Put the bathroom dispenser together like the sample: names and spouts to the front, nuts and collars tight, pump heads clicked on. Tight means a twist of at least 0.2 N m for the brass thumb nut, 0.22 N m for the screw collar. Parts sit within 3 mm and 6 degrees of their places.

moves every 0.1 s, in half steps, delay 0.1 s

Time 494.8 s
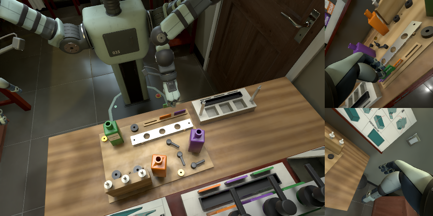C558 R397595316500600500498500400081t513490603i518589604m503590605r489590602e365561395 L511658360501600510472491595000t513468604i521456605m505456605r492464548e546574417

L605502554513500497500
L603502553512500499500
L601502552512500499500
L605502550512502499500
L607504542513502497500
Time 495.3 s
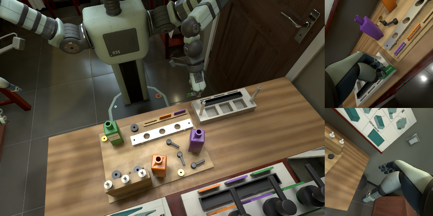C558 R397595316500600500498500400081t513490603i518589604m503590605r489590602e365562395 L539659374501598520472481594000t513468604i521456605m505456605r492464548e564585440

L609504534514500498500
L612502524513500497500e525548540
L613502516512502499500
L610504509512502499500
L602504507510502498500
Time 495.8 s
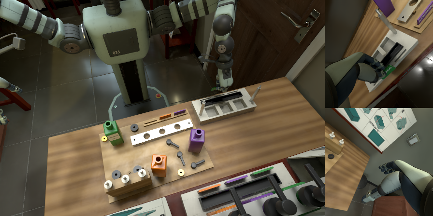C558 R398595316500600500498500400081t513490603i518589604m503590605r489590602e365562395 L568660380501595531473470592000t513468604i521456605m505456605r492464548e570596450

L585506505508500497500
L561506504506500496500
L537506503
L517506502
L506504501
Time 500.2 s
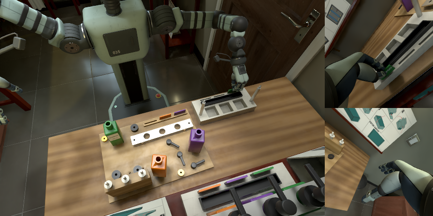C558 R398595316500600500498500400081t513490603i518589604m503590605r489590602e365562395 L583668383501600492471508595000t513468604i520456606m505455605r492464547e570637472

L499504502495502502500t501497499i500502499m500502499e495502513
L498504504496502503500t500501500i500499500m500499500e496500512
hold
Lt500501500i499499500m500499500
Lm500499500
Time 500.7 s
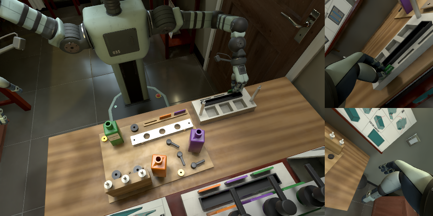C558 R398595317500600500498500400081t513490603i518589604m503590605r489590602e365561395 L583669383499599489472511596002t513469604i520455606m505454605r492464547e569638474

Lt500503500i500497500m500497500
L499498502t500506500i500493500m500493500r500501502
Lr500502505
Lt500503500r500502505
Lt499500500r500502505
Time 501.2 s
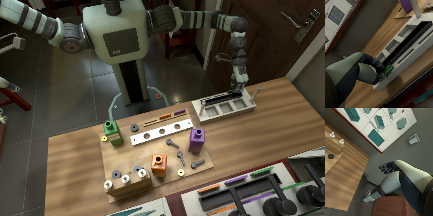C558 R398595316500600500498500400081t513490603i518589604m503590605r489590602e365561395 L583669383499599489472510596014t513475604i519448606m506448605r492465550e569638474

Lt500499500r500501504
Lr500500503
hold
hold
L495478502
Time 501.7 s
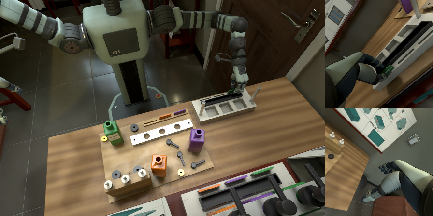C558 R398595316500600500498500400081t513490603i518589604m503590605r489590602e365561395 L583669383499599489472510596015t513474604i519447606m506447605r492466555e569638474

L486458502t500502500i500498499m500499500e507470499
L461444502501500498500t500503500i500497499m500497500e510454494
L434444502503500499500e511448488
L408454500504500500500e512450481
L391472493504498500500
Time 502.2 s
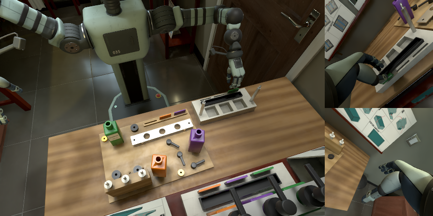C558 R398595317500600500498500400081t513490603i518589604m503590605r489590602e365561395 L571657383500600490472509596020t513477604i519444605m506444605r492466555e572628472

L386480482504498500500
L390482468504498500500
L395484455506500501500
L398484445506500501500e484372395
L401484440506498501500e461364388
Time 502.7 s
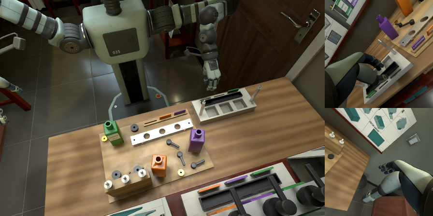C558 R398595316500600500498500400081t513490603i518589604m503590605r489590602e365561395 L543653373500600495472505596020t513477604i519444605m506444605r492466555e573603452

L403484439504498500500e444382386
L403494439504498500500e435410381
L409510442e432440384
L431540455502500501500e445476402
L456564473502500501500e466508422
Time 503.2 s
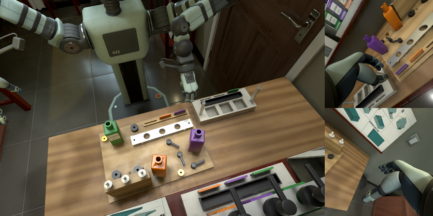C558 R397595316500600500498500400081t513490603i518589604m503590605r489590602e365561395 L520655358501600499470501595020t513477604i519444605m506444605r492466555e557582423

L480564490
L496548500
L501528503
L501514503
L499504502
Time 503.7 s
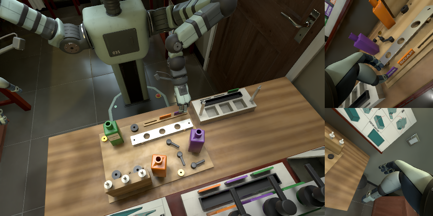C558 R397595316500600500498500400081t513490603i518589604m503590605r489590602e365562395 L517666357500600500470500595020t513477604i519444605m506444605r492466555e555586415

hold
hold
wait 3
L503500504
hold
hold
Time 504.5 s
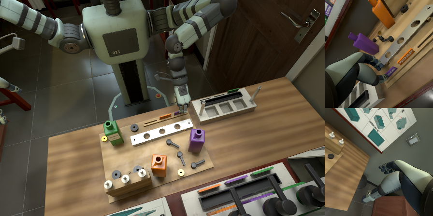C558 R397595316500600500498500400081t513490603i518589604m503590605r489590602e365562395 L517666357500600500470500595020t513477604i519444605m506444605r492466555e555586415

hold
L502510501t500497500i500502500m500503500
L502520501i501500500m500502499
L502524501t500493499i500502500m500504499r500500499
L499522502t500499500m500503500r500500501
L499516502t500497500i500504500m500504500
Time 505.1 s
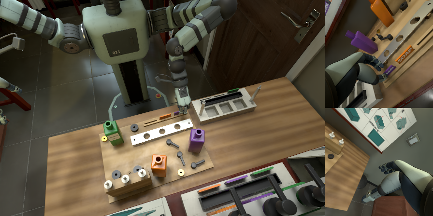C558 R397595316500600500498500400081t513490603i518589604m503590605r489590602e365562395 L518670357500600500470500595014t513473604i520446605m506447605r492466555e556589413

L499510502t500498501m500504501r500500501
Li500504500m500504500
L501502503t500497500i500504500
Lt500499500i500502501m500501500
Lt500495498i500501499m500503499r500500499
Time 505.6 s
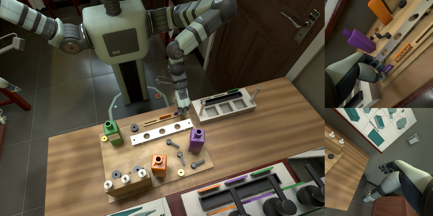C558 R397595316500600500498500400081t513490603i518589604m503590605r489590602e365562395 L518672357500600500470500595006t513470605i520451605m506452605r492466556e556589413

Lt500499500i500501500m500501500r500500499
Lt500496500i500504500m500504500r500501500
Lt500502500m499500500
Lt500502500i500505500
Lt500497499i500501499m500502499r500499500
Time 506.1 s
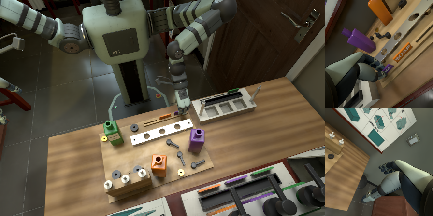C558 R397595316500600500498500400081t513490603i518589604m503590605r489590602e365562395 L518672357500600500470500595002t513468605i520454606m506454606r492467555e556589413

Lt501489497i499502498m500505498r500499499
Lt501484495i499504498m500507497r500500497
Lt501485495i498506498m499507497r500500497
Lt501487495
Li498507497r500500498
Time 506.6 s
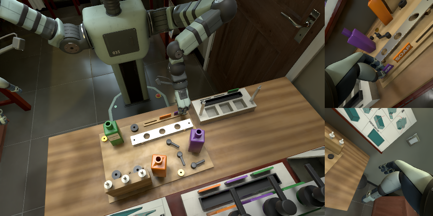C558 R397595316500600500498500400081t513490603i518589604m503590605r489590602e365562395 L518672357500600500470500595000t513466604i520454605m505454605r492466553e556589413

Lm500508496r500500498
Lr500500498
L501488503
L503472504i499506498r500500498
L510456516503500499500
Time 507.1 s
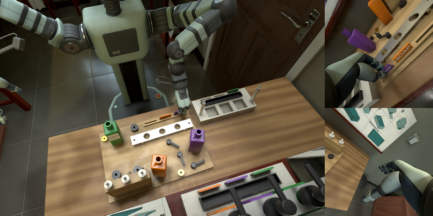C558 R397595316500600500498500400081t513490603i518589604m503590605r489590602e365562395 L518671357500600500470500595000t513467604i519455605m505455605r492466550e556588414

L525446535507500499500
L545452552512502499500r500499498e534496574
L566474563519502498500
L583490561521502498500e541520586
L593496546522502500500e534524578
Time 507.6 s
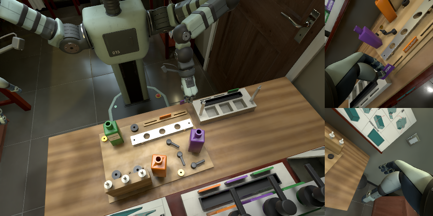C558 R397595317500600500498500400081t513490603i518589604m503590605r489590602e365562395 L529661368501599510471491595000t513466604i519454605m505455605r492465547e564588433

L600496529522502500500r500499499e522520558
L605496518523502498500e513512540
L600496511520502497500
L592498509519502498500e500498509
L575502507514500498500e496490500
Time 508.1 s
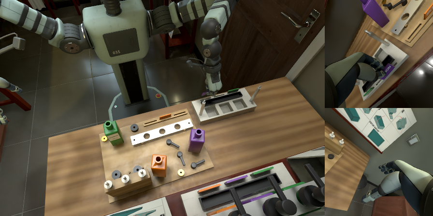C558 R397595316500600500498500400081t513490603i518589604m503590605r489590602e365562395 L553661375502596527472475593000t513466604i519454605m505455605r492464546e568592443

L554504505510500498500
L532504503508500497500
L516506504
hold
hold
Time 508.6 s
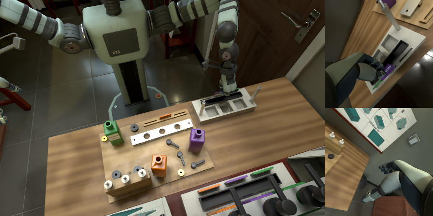C558 R397595316500600500498500400081t513490603i518589604m503590605r489590602e365562395 L566662376503593536472466590000t513466604i519454605m505455605r492464546e568590443

hold
L500498500
L500500500498502499500
L497504501493506501500
L496506503488510501500
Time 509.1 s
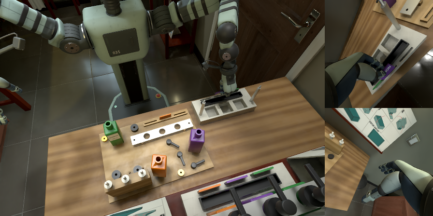C558 R397595316500600500498500400081t513490603i518589604m503590605r489590602e365562395 L566662376504593535473467590000t513466604i519454605m505455605r492464546e568591443

L498506504491510500500
L500504504496506500500
L499502502497502501500
hold
hold
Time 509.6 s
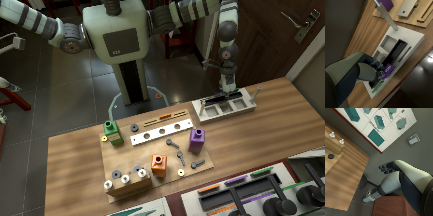C558 R397595316500600500498500400081t513490603i518589604m503590605r489590602e365562395 L566664376505595529478472594000t513466604i519454605m505455605r492464546e570595447

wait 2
L500504500504502502500
L503510499505504503500
L503510499
L500508500
L500504500500500500500
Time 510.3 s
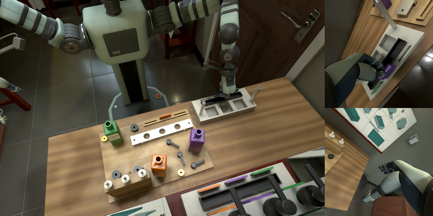C558 R397595316500600500498500400081t513490603i518589604m503590605r489590602e365562395 L567666375504595532480469593000t513466604i519454605m505455605r492464546e570595446

L498504499498500499500
L498502504488502498500
L495500511474502493500
L493498514469502491500t501488496m499509496
L492500516468502492500
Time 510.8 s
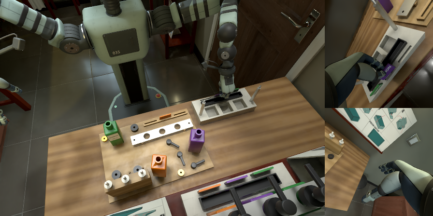C558 R397595316500600500498500400081t513490603i518589604m503590605r489590602e365562395 L566667376507598520480481596000t513466604i519454605m505455605r492464546e572599451

L493502514467502499500
L496504512468500506500
L502502510478500511500e495592540
L505502507491500513500
hold
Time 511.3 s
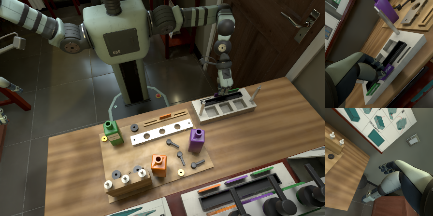C558 R398595317500600500498500400081t513490603i518589604m503590605r489590602e365562395 L566668378503600496481504598000t513467604i519454605m505456605r492464546e573627467

L500498500
hold
hold
L498500504496502500500
L498502504493504501500t500490497i500504499m500506497
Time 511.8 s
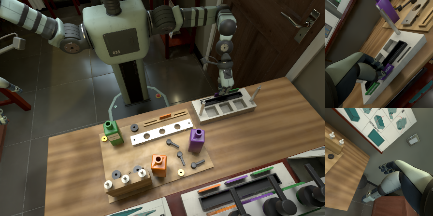C558 R397595316500600500498500400081t513490603i518589604m503590605r489590602e365562395 L566668378502600496481505598000t513467604i519454605m505456605r492464546e573627468

L498504504493502501500t500497499i500501500m500502499
L498502504493502501500t500501500i499500500m500499500e494514512
Li499499500
Lt500501500m500499500
Li500499500m500499500
